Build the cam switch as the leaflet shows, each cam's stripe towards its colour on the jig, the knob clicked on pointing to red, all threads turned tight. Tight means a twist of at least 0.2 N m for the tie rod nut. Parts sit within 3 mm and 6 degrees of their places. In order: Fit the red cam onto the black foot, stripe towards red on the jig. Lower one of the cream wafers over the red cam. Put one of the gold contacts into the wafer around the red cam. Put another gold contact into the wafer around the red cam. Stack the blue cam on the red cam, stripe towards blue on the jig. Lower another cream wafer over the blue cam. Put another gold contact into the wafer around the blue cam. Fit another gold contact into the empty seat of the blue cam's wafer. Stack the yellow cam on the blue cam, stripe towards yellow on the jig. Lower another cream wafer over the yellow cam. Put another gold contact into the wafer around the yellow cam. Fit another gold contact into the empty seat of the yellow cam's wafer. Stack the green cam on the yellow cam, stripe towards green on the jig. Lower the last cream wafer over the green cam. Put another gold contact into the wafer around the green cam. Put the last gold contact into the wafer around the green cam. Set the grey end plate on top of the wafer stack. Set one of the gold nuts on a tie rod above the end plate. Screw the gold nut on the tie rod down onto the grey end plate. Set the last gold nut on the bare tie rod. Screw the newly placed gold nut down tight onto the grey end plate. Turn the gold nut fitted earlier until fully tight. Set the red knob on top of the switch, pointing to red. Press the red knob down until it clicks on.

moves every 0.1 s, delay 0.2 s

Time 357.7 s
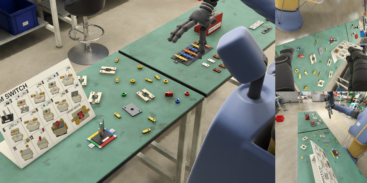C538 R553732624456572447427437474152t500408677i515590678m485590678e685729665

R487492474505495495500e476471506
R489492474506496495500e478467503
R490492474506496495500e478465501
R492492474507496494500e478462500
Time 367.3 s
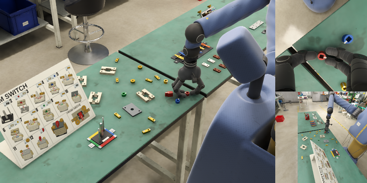C538 R561809635501600500401501486020t500477659i515520660m485521660e656683665

Rt500504500i500495500m500495500
Rt500504500i500495500m500495500
Rt500499500i500495500m500499500
Rt500501499i500499499m500499499
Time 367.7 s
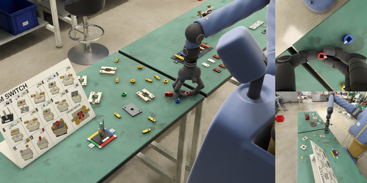C538 R561809635501600500401501486012t500481659i515515660m485515660e656683665

Rt500503497i500498498m500498498
R500499499t500505497m500497498
R500493499t500503498m500498499
R500485498t500504499i500497499m500497499
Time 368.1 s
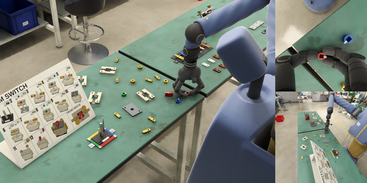C538 R561809635501600500401501486010t500481658i515514660m485514660e656683665

R498473497501499500500
R494461495501497500500e506482492
R485455488500490500500i500496498e495474490
R476455480500482500500t500504498m500496498e483470490
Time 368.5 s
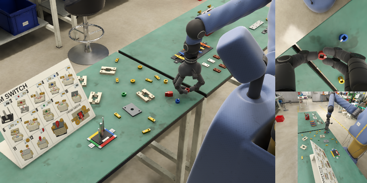C538 R560801635500600501401500485010t500482658i515514660m485514660e657680664

R464463472500474500500t500505498i500495498m500495498e465469491
R456474466500468499500e450472493
R453487463499463499500e443478493
R452495462499460500500e441483492
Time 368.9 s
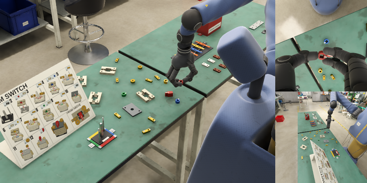C538 R548784626500600501410500456009t500482658i515514660m485514660e649667659

R453498463499460501500e443487491
R452499462499461501500e442490490
R451499462499461501500e441492487
R452500462500462501500e443493484
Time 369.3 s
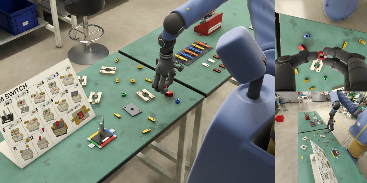C538 R528782610501600500450501413009t500482658i515514660m485514660e622657655

R452499462500463501500e445495482
R452499462499464501500e447496480
R452499462499465501500e448495477
R453500463499466501500e450496475
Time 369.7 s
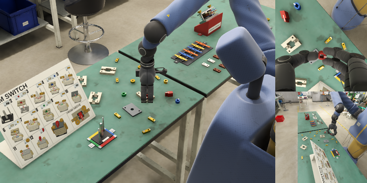C538 R507782594501600501504501400009t500482658i515514660m485514660e595652647

R452499462499467501500e451497472
R452499462500468501500e452498469
R452499462500470502500e455499468
R452499463499472502500e457500467
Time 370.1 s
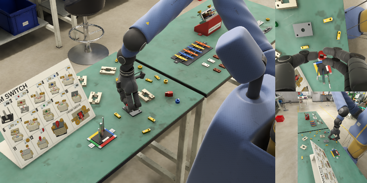C538 R486782578501600500552499415009t500482658i515514660m485514660e571649635

R457499466499476501500
R463500470500482501500
R473501479500488501500
R483503487500493501500
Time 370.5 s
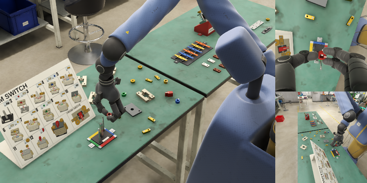C538 R466782563501600499581499442009t500482658i515514660m485514660e552648619

R493502494500497501500
R498500497500499501500
hold
Rt500504499i500494497
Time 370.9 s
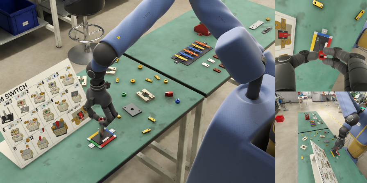C538 R459783559501600500586499450009t500482658i515514660m485514660e544650613

hold
hold
hold
R501500499
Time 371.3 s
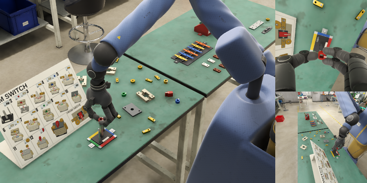C538 R459783559500600499586500450009t500482658i515513660m485514660e544650613

hold
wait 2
R500500499500501499500
R499502500500503498500
R498504500500505497500
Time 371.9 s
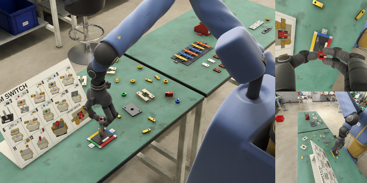C538 R460783559500600499586500450009t500482658i515513660m485514660e544650613

R498505500500505497500
R499503500500504498500
hold
R500501499
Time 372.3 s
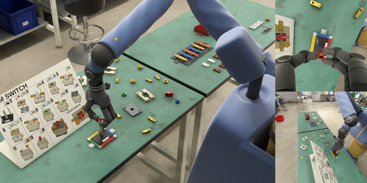C538 R459785559504600499583496445009t500482658i515513660m485514660e542652613

R501503498e497502498
R500505498e497502498
R500504499
R500504499
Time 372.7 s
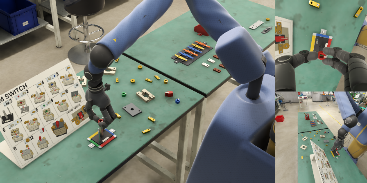C538 R459787559504600499582496443009t500482658i515513660m485514660e541653613

hold
hold
hold
R500503499
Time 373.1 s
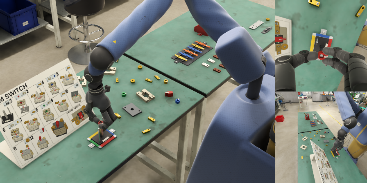C538 R459788559504600499582496443009t500482658i515513660m485514660e541653613

R500509499
R500518499
R500525499
R500529498
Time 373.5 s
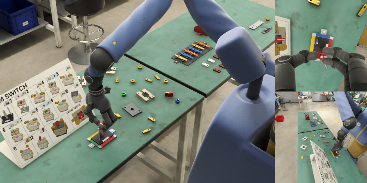C538 R459791559504600499582496443009t500482659i515513660m485514660e540654613

R500528498
R500521498
R500512499e494508499
R501505499
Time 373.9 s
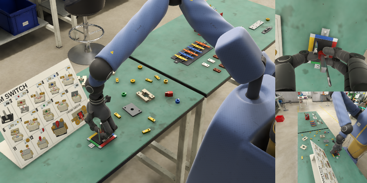C538 R459803559505600499582495443009t500482659i515513660m485514660e535662615

hold
hold
hold
Rt500502499i500497498m500497498
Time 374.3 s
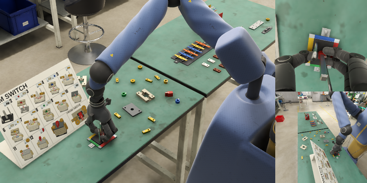C538 R459806559504600499582496443009t500482659i515513660m485514660e534664615

Rt500499500i500499500m500499500
Rt500498500i500502500m500502500
Rt500497500i500503500m500503500
Rt500497500i500504500m500505500
Rt500492501i500510500m500509500
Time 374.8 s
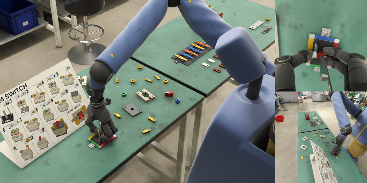C538 R459806559504600499582496443011t500480659i515514660m485514660e534664615

Rt500486501i500517500m500516500
Rt500481508i500522509m500522509
Rt500477512m500517509
hold
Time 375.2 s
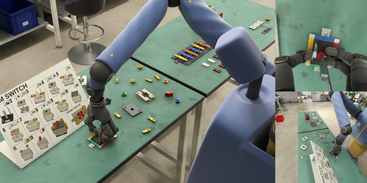C538 R459806559504600499582496443029t500472659i515524660m485524660e534664615

R500504499500500499500t500490505i500507504
Rt500495501i500505502
Rt500494501i500501500
Rt500497498
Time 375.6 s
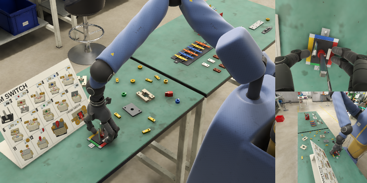C538 R459804559504600499582496443059t500458667i515540669m485540669e535663615

R500503499t500497498
R500502499
R500497499t500498501
R500491499
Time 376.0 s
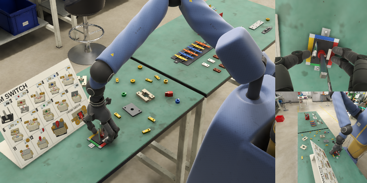C538 R459805559504600499582496443058t500460664i515541669m485540669e534663615

R500478499t500500502
R501464499t500500503
R500456499e515475494
R500455498e515474492
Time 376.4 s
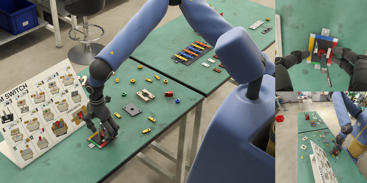C538 R459801559505600499582495443060t500458665i515541669m485541669e536661614

R500461502
R500472508500502499500
R499485520500505499500
R499493534500507500500
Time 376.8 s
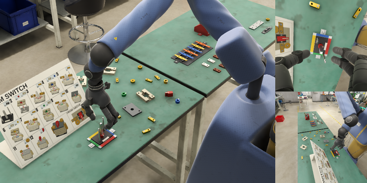C538 R459783560504600499582496443061t500458668i515541669m485541669e543650612

R500498546501510500500
R501499555501513500500e517505521
R500500559501514500500e517506522
R500499560501514500500e516507522
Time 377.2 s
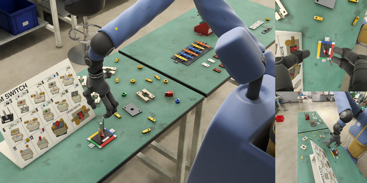C538 R459779574505600498576495435061t500458668i515541669m485541669e549650618

R500499559501515500500e514508520
R500500561502516500500e514509518
R500500560502515501500
R500499559502516501500
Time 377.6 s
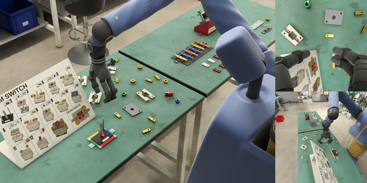C538 R459779600504600497560495420061t500458668i515541669m485541669e557652627

R500499560502517500500
R500499560502516500500
R500499559502516501500e504511511
R500500560502517501500e502511510
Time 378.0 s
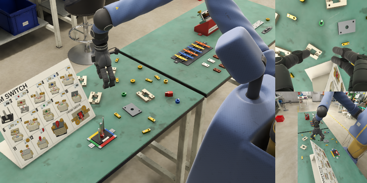C538 R460779627503600498539497408061t500458668i515541669m485541669e563657635

R500504559502516501500e498517511
R499512560502516501500e497533519
R500523559502516501500e495542522
R501534559502516501500e491542519
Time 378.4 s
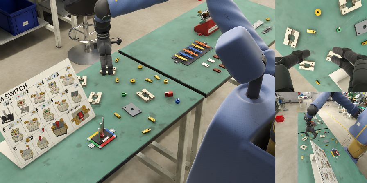C538 R460780654502600498515498401061t500458668i515541669m485541669e565661640

R500538550502514501500
R500536538501511501500
R500528524501507501500
R500518511502504500500
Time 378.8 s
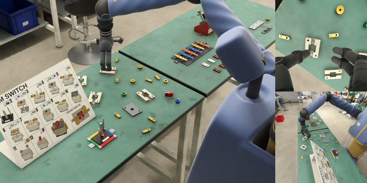C538 R460793679501600499492499400061t500458668i515541669m485541669e563678648

R499509503
hold
hold
hold
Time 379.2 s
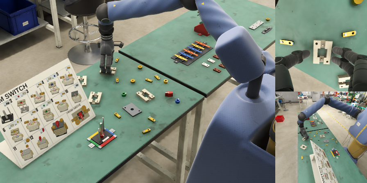C538 R460802686501600499485500401061t500458668i515541669m485541669e561685650

hold
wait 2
R500498497
hold
hold
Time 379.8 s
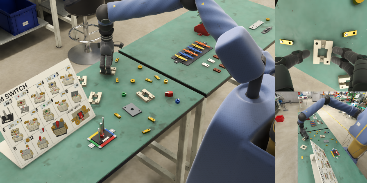C538 R460803686500600500485500401061t500458668i515541669m485541669e561685650

hold
R500500499
R499502498500501501500
R498503497
R499503496500501500500
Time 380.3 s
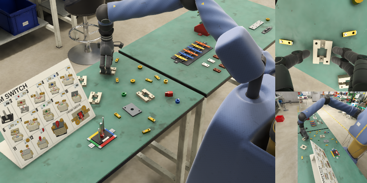C538 R460803686500600500485500401061t500458668i515541669m485541669e561685650

R499503497500501500500
R499503498
R500503499
R500502499
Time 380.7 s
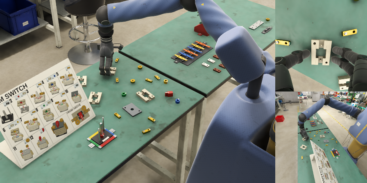C538 R459805685500600500483500401061t500458668i515541669m485541669e561687651

R500502498
R500498498
hold
hold
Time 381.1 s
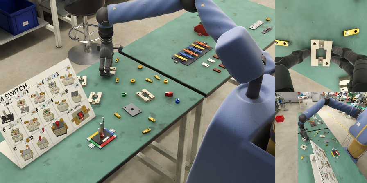C538 R459806685500600500483500401060t500458667i515541669m485541669e561688651

hold
hold
hold
R500501499t500505495i500495493m500495493
R500503499t500506492
